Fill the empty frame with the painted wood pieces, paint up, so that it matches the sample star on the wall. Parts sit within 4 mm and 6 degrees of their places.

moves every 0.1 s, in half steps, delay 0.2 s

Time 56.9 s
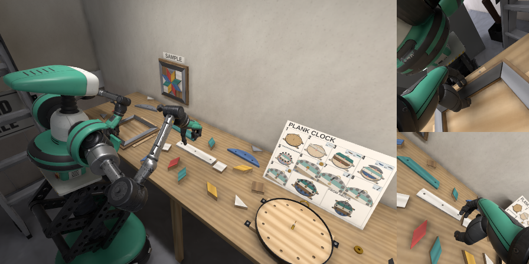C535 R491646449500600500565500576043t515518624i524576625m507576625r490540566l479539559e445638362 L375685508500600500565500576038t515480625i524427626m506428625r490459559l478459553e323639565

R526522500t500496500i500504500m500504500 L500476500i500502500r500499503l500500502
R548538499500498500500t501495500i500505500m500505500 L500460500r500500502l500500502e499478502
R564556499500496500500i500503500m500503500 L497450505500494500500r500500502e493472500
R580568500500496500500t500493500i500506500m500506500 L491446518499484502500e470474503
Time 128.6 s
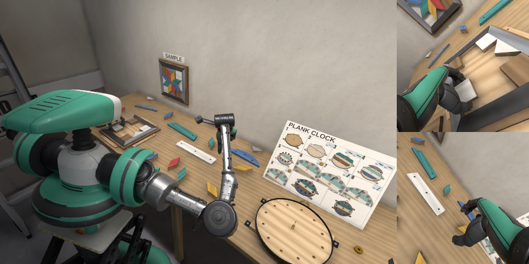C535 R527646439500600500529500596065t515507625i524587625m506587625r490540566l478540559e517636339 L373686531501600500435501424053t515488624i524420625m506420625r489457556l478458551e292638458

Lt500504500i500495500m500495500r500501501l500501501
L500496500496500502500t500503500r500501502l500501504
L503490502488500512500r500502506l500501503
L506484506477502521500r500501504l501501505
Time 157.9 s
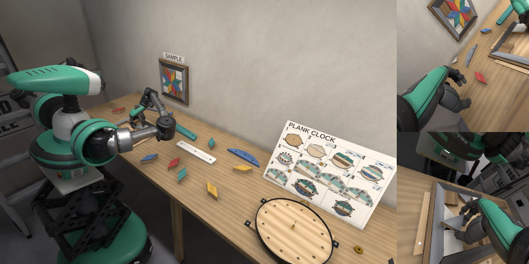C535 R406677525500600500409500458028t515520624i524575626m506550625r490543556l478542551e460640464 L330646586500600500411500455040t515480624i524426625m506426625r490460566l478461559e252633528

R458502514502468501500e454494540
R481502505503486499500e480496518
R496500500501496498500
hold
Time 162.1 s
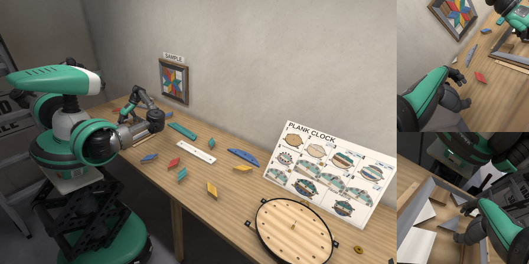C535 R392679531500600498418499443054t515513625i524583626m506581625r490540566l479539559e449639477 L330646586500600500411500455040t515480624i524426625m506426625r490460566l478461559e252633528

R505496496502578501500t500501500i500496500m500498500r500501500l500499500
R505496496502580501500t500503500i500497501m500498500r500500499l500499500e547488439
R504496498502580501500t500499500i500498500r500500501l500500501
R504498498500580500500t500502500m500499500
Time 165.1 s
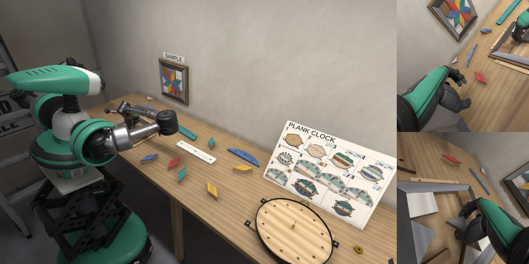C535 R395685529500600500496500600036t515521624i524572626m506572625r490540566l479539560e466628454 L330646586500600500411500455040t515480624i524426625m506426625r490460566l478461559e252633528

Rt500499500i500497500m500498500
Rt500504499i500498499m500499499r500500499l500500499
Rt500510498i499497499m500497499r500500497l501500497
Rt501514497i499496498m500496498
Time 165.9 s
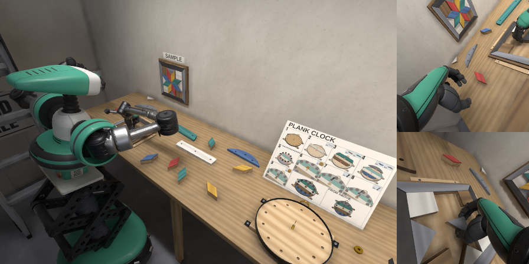C535 R395685529500600500496500600028t515525624i524567625m506568625r490540563l479539557e466628454 L330646586500600500411500455040t515480624i524426625m506426625r490460566l478461559e252633528

R498490499
R500480500t501512497i499494499r500501497l500501498
R502468501500492500500
R502464501500480500500
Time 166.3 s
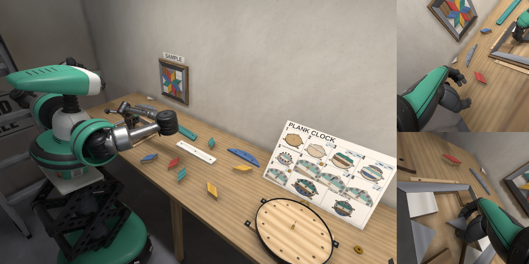C535 R395685529500600500496500600028t515524625i524566625m506567625r490540560l479540554e466627454 L330646586500600500411500455040t515480624i524426625m506426625r490460566l478461559e252634528

R505468503500462500500r500501498l500501498
R506476506498446499500e510494476
R508486510498430499500e510504480
R508492510500422500500r499502499l500501500
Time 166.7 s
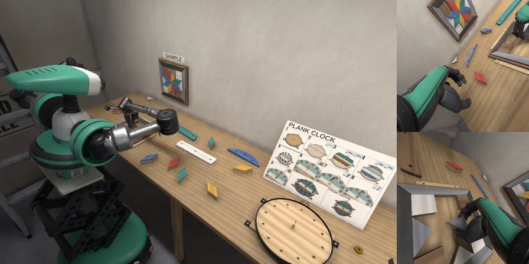C535 R396678530500600500482500598028t515525624i524567625m506568625r490541557l478541552e467625452 L330646586500600500411500455040t515480624i524426625m506426625r490460566l478461559e252633528

R508496510499418502500
R508496510499418502500
R508498510499418502500
R508500510500418500500
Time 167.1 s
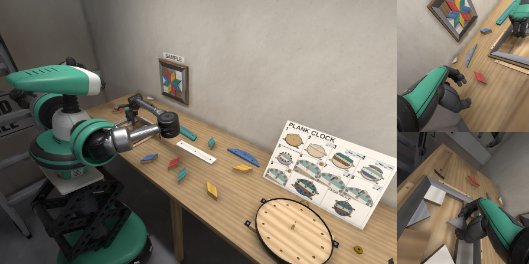C535 R397676531501600500435501576028t515525624i524567625m506568625r490543556l478542551e469628450 L330646586500600500411500455040t515480624i524426625m506426625r490460566l478461559e252634528

R507500511500416500500
R505502510500416500500e463518560
R506504509499418502500e457510563
R508506510500418500500e451506564
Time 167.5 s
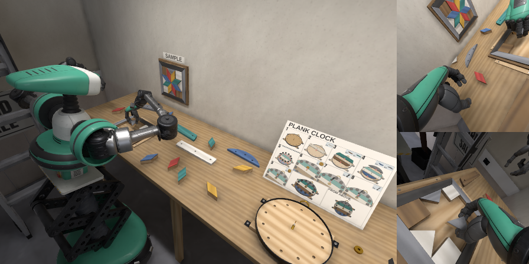C535 R399676534500600500404500527028t515525624i524567625m506568625r490543556l478542551e465636458 L330646586500600500411500455040t515480624i524426625m506426625r490460566l478461559e252633528

R508506510500418500500e446502565
R507506511500420500500e441496565
R507506511498424499500e439492557
R505506508499432497500e443490547
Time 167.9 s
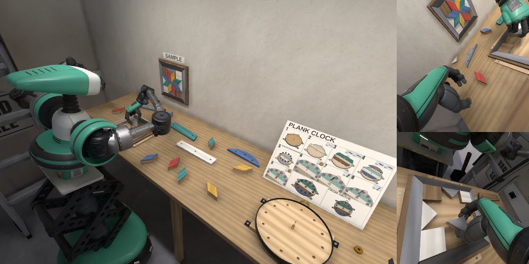C535 R401677536499600500405499468028t515525624i524567625m506568625r490543556l478542551e455638471 L330646586500600500411500455040t515480624i524426625m506426625r490460566l478461559e252633528

R504502505501450498500e460482531
R505500503501468498500e474476519
hold
R502500501499496497500
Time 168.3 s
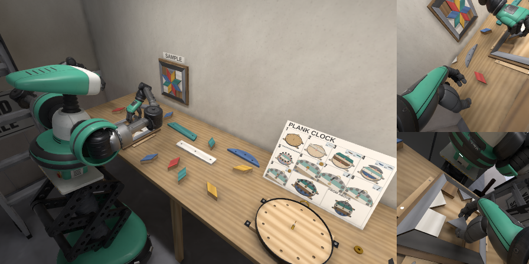C535 R401678538499600500430499428028t515525624i524567625m506568625r490543556l478542551e444636481 L330646586500600500411500455040t515480624i524426625m506426625r490460566l478461559e252633528

hold
R500500500501500498500
hold
hold
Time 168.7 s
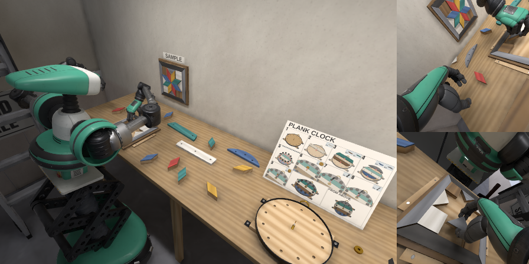C535 R402678538500600500435499424028t515525624i524567625m506568625r490543556l478542551e442634482 L330646586500600500411500455040t515480624i524426625m506426625r490460566l478461559e252633527

R500502504
R500504507501498503500
R500508507
R501510503
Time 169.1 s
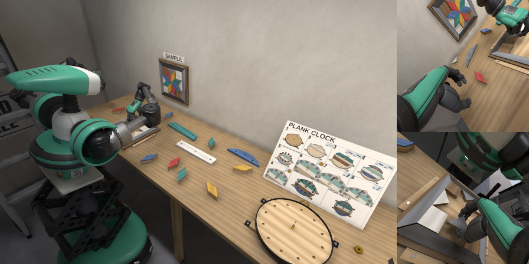C535 R402678538500600500435500424028t515525624i524567625m506568625r490543556l478542551e442634482 L330646586500600500411500455040t515480624i524426625m506426625r490460566l478461559e252633527

R500516500
R500520500
R500520500
R500518500
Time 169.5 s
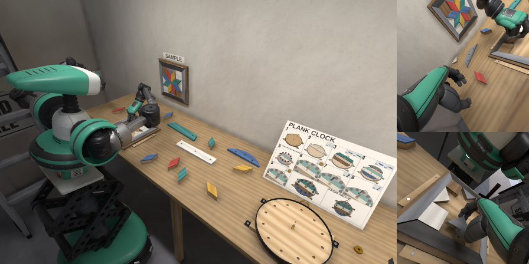C535 R402681539499600500436499423028t515525624i524567625m506568625r490543556l478542551e441635483 L330646586500600500411500455040t515480624i524426625m506426625r490460566l478461559e252633527

R501514498
R501508498
hold
hold
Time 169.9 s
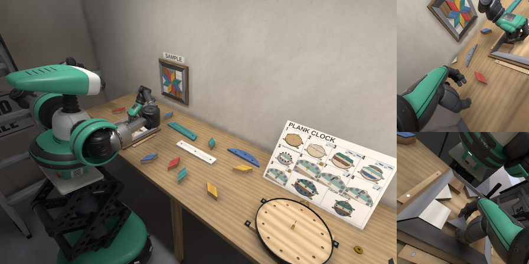C535 R402685539499600500436499423028t515525624i524567625m506568625r490543556l478542551e441637483 L330646586500600500411500455040t515480624i524426625m506426625r490460566l478461559e252633527

hold
R498500499t501506499i500497499m500497499
R498502499t501500500i500499500m500499500
R500502500t500499500i500501500m500501500
Rt500499500i500502500m500502500
Rt500498500i500503500m500503500
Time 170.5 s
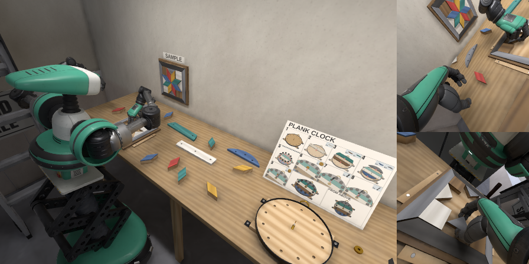C535 R402685539499600500436499423029t516523624i524567626m506568625r490543556l478542551e441638483 L330646586500600500411500455040t515480624i524426625m506426625r490460566l478461559e252633527

Rt500497500i500503500m500503500
Rt500497500i500504500m500504500
R498496499505500496500i500504500r500498504l501498503
R496492495517500484500r500499503l500499503e522476488
R495488492525500478500r500498506l500499504
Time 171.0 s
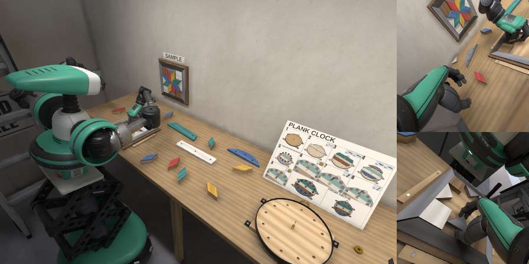C535 R402685539499600500436499423037t515520624i524571626m506572625r490543556l478542551e441638483 L330646586500600500411500455040t515480624i524426625m506426625r490460566l478461559e252633527

R497488493529500476500r500499504l500499502
R502490501523500481500r500500504l500500502
R508494510r500500502l501498503
R515498518504500498500r500500502
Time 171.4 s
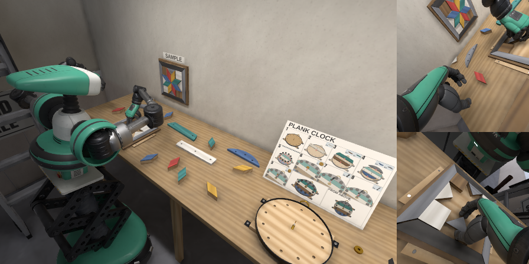C535 R402684539512598516437520425040t515520624i524574626m506574625r490541562l478540555e446633479 L330646586500600500411500455040t515480624i524426625m506426625r490460566l478461559e252634528

R517500522r500500502l501499503
R518500520500500500500r500500502
R514500516
R506498509
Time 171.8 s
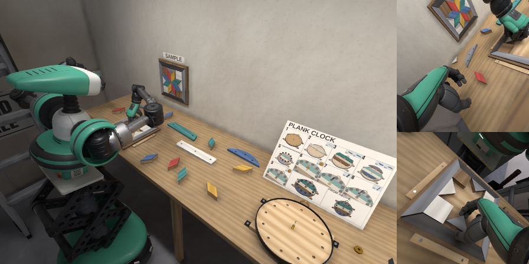C535 R405683542516596521438527426040t515519624i524574626m506574625r490541565l479538559e446631479 L330646586500600500411500455040t515480624i524426625m506426625r490460566l478461559e252634528

R500498500
R496490495
R496478495
R498474496e498482499
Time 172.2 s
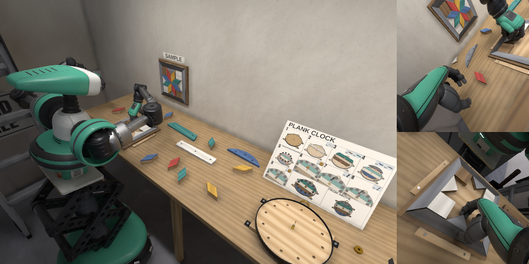C535 R406683544516596521438526426040t515519624i524575626m506574625r490541566l479539560e445632480 L330646586500600500411500455040t515480624i524426625m506426625r490460566l478461559e252634528

R499484497
hold
hold
hold
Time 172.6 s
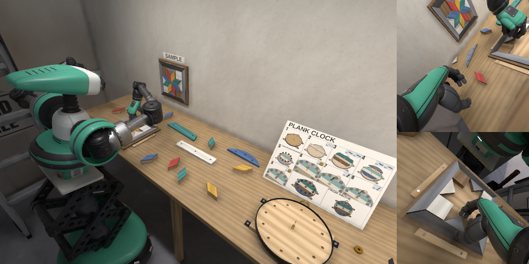C535 R406679544516596521438527426040t515519624i524574626m506574625r490541566l479539560e445629480 L330646586500600500411500455040t515480624i524426625m506426625r490460566l478461559e252633527

Lt503499501i500497501
R500498500 Lt526486499i501484500m501490502r500501504l500500501
Lt547465487i502461494m500468502r499496528l500501511
Lt547446470i502444479m499437488r495458553l493481539
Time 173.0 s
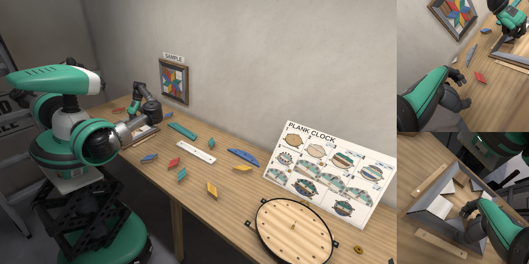C535 R406679544516596521438526426040t515519624i524574626m506574625r490541566l479539560e445629480 L330646586500600500411500455040t516480624i524425625m506426625r490460566l478461559e252633527

Lt521439457i501452473m498439477r493405531l483439538
Lt490448462i500475481m498461477r494404498l481424514
Lt488472479i500491491l486442487
Lt494491492i500499499m500499499r500489492l497478487
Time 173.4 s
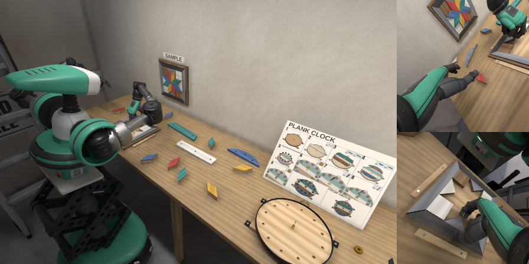C535 R406679544516596521438527426040t515519624i524574626m506574625r490541566l479539560e445629480 L330646586500600500411500455045t572426596i526367607m505363616r485413621l471439601e252633527

Lt499503505i501506506m500524516r500507505l500492493
Lt493510513i502516514m500573519r503551520l503514509
Lt484516517i503521516m501601481r506592495l511560511
Lt477517512i502522514m501576444r507587455l517579480
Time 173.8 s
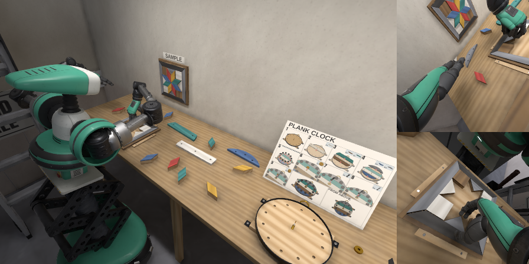C535 R406679544516596521438527426040t515519624i524574626m506574625r490541566l479539560e445629480 L330646586500600500411500455025t561399576i526361601m504357611r483362605l459382590e252633527

Lt482513506m501532448r504544442l514556454
Lt490507503i500509504r501508463l509518458
Lt497502500m500500493r500500487
Lt499502500m500499495r500500495l501499495
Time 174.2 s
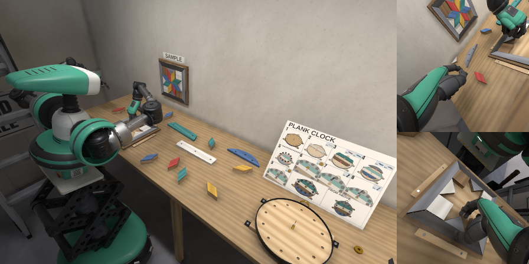C535 R406679544516596521438527426040t515519624i524574626m506574625r490541566l479539560e445629480 L330646586500600500411500455000t536418594i529386620m505460573r490463573l476463573e252633527

R500496500499500502500 L505502503
R500486500496500502500 L514508511501498498500m500500498
R506476494492506505500 L532520524502494497500
R519466484490514508500 L553532540503488495500
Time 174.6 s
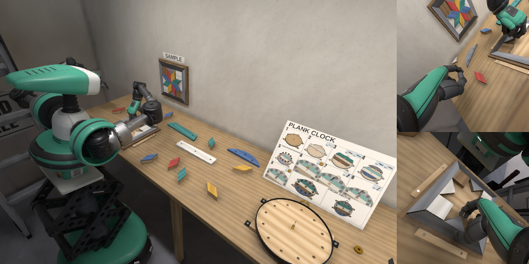C535 R406679544516597521438526426040t515519624i524574626m506574625r490541566l479539560e445629480 L331646586500600500411500455000t533421594i529390621m505459565r490462559l478463555e252633528

R537460466489530510500 L572542551504486493500
R556462443492548509500e572492432 L586550562505484491500
R573466423495562509500e593492398 L593554566506482490500
R583470410496572507500e595498375 L595556568508482491500
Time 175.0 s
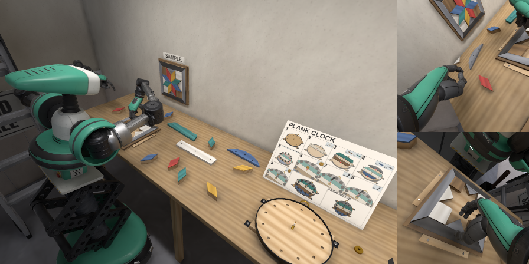C535 R409672540513598513429518432040t515519624i524574626m506574625r490541566l479539560e448628477 L341652594503600502414504449000t533422594i529390621m505460564r490462559l478462555e256632534

R588472406497578505500e584502359 L595556568509482489500
R589474405499580506500e568500347 L594556569509482489500
R587472403499578506500e549498340 L594556569509480489500
R587472403499578506500e528500339 L595556568510480492500
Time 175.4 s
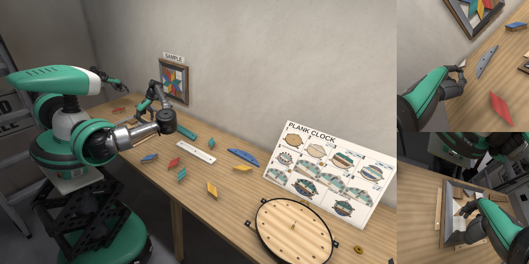C535 R426666523512599504404513474040t515519624i524574626m506574625r490541566l479539560e467627453 L360664608509599507421511439000t533422594i529390621m505460564r490462559l478462555e267633547

R589472405500578504500e510504339 L591554565510482492500
R589474405501578506500e491504342 L583550560510484492500
R587476403501578506500 L567542548509486494500
R587474403501578506500 L547528534508490495500
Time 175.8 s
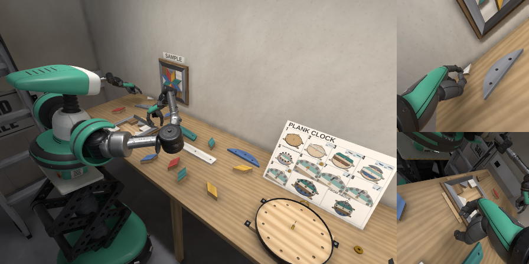C535 R444660503509600498405509530040t515519624i524574626m506574625r490541566l479539560e474627419 L379675623513598513431518430000t533422594i529390621m505460564r490462559l478462555e283636558

R588472402501576503500 L527514521505494496500
R588472402502576501500 L510506511
R587472403503578502500
R587474403503578502500 L500498500
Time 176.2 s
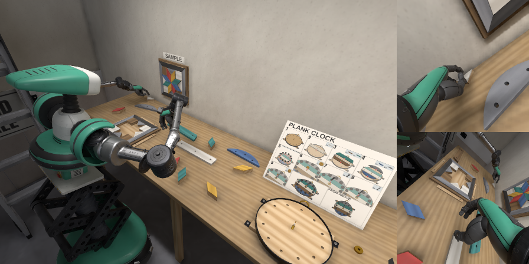C535 R463655483503600497435505576040t515519624i524574626m506574625r490541566l479539560e467630389 L390682631515597517436523426000t533422594i529390621m505460564r490462559l478462555e294639562

R585474407502574501500e446522432
R578476414503568499500
R563480431503556499500
R544486452501540498500
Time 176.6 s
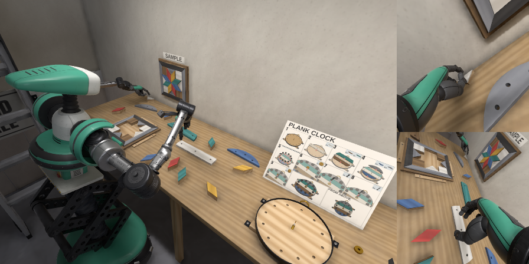C535 R481650463500600499486501599040t515519624i524574626m506574625r490541566l479539560e454634371 L390682631516597518437524426000t533422594i529390621m505460564r490462559l478462555e294640562

R527492472498522499500
R512496488498508499500
R504500498500502500500
hold
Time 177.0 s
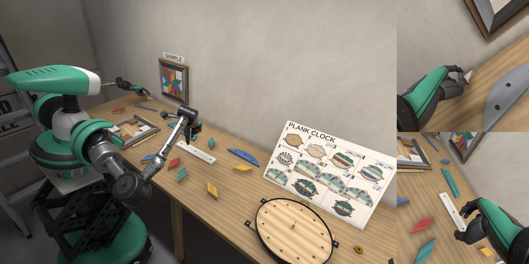C535 R491647452500600500517500599040t515519624i524574626m506574625r490541566l479539560e448636365 L390682631516597518437524426000t533422594i529390621m505460564r490462559l478462555e294640562

hold
L504504505
L510512513
L517520522
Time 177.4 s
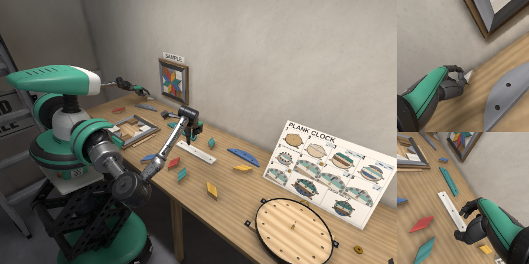C535 R492647451499600501518500598040t515519624i524574626m506574625r490541566l479539560e448636365 L390682631516597518437524426000t533422594i529390621m505460564r490462559l478462555e294640562

L520524524502498501500
L518526520
R498498499 L510524513
L505518508500500500500e511500502
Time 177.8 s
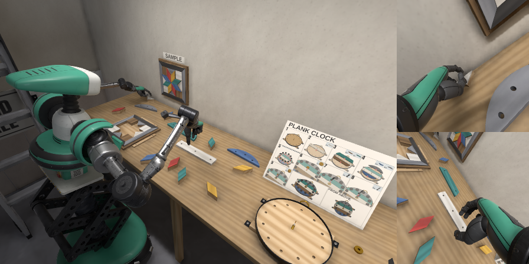C535 R492647451500600500517500598040t515519624i524574626m506574625r490541566l479539560e448636365 L393686635515597518437524426000t533422594i529390621m505460564r490462559l478462555e299641564

L501512503
L498506496
L492506490
L487502487
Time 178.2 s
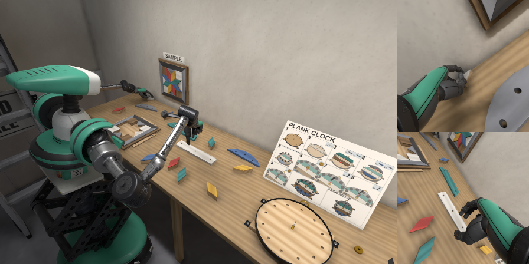C535 R491646451500600500517500598040t515519624i524574626m506574625r490541566l479539560e448636365 L395690637515597519437524426000t533422594i529390621m505460564r490462559l478462555e302642564

L486498484
L487498483
L486498484
L486500484
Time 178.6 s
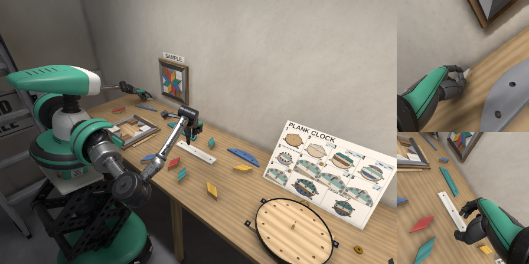C535 R491647451500600500517500598040t515519624i524574626m506574625r490541566l479539560e448636365 L393691635515597519437524426000t533422594i529390621m505460564r490462559l478462555e299642563

L486498484
L492496490
L497490498
L502484501
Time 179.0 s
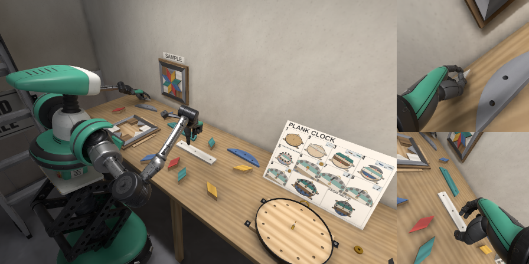C535 R491647451500600500517500598040t515519624i524574626m506574625r490541566l479539560e448636365 L390690632515597519437524426000t533422594i529390621m505460564r490462559l478462555e295642562

L502478501
L498474496
L490470489
L486470484
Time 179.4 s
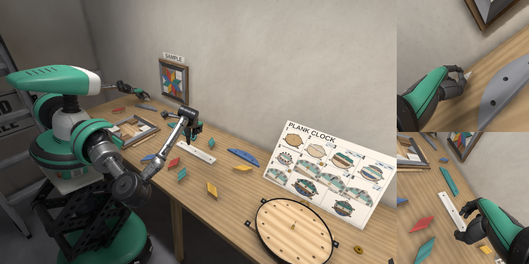C535 R492647451500600500517500598040t515519624i524574626m506574625r490541566l479539560e448636365 L390688631515597519437524426000t533422594i529390621m505460564r490462559l478462555e294641562

L486472484
L490482489
hold
hold
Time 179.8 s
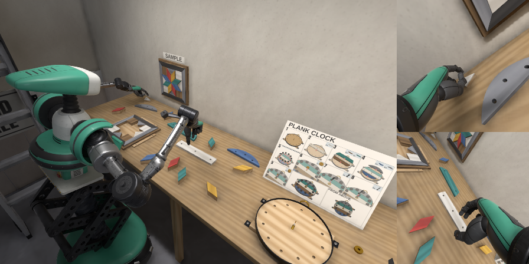C535 R491646451500600500517500598040t515519624i524574626m506574625r490541566l479539560e448636365 L388682629515597519437524426000t533422594i529390621m505460564r490462559l478462555e291639561

hold
hold
L500494500
L500486500499500502500
L502474501494500506500
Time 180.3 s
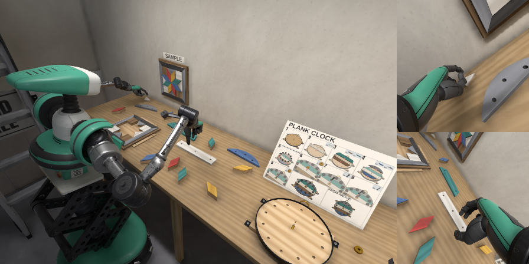C535 R491647451500600500517500598040t515519624i524574626m506574625r490541566l479539560e448636365 L387681628515597519437524426000t533422594i529390621m505460564r490462559l478462555e290639561

L501466503487500510500
L502462504482500515500
L503462502480500518500e544474513
L504470500482500515500
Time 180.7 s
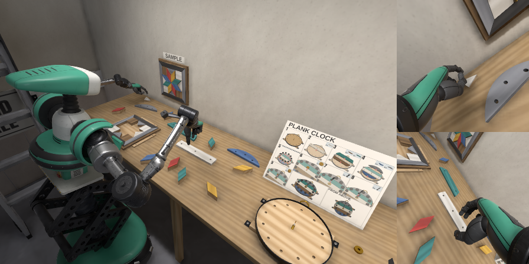C535 R491646451500600500517500598040t515519624i524574626m506574625r490541566l479539560e448636365 L387676628511598514437518425000t533422594i529390621m505460564r490462559l478462555e293638562

R500500500 L502478501485500512500
L500490500
hold
hold
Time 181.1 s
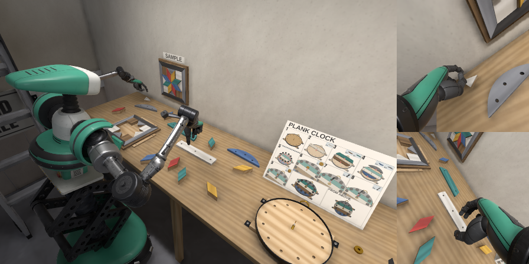C535 R492647451500600500517500598040t515519624i524574626m506574625r490541566l479539560e448635365 L387671628501600501436502423000t533422594i529390621m505460564r490462559l478462555e301634564

hold
Lt499507508i499500501m500501504
Lt497528524i497502502m500500524r500500501
Lt491556531i496503503m500474553r500500502l500500501
Lt487576519i496504502m501441553r500499505l500499503
